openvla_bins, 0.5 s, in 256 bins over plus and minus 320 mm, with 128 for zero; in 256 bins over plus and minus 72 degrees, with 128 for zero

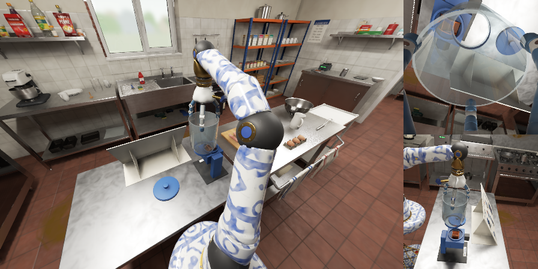R 8 -69 599, 0 79 61, -91 25 -32, 128, tips 0 -72 148, 63 36 148, -62 36 148. Base. Camera 714, 0 -79 -61

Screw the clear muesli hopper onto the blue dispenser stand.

144 120 144 128 135 133 203 128 128 128 128 128 128 128 128 128 128 128 128
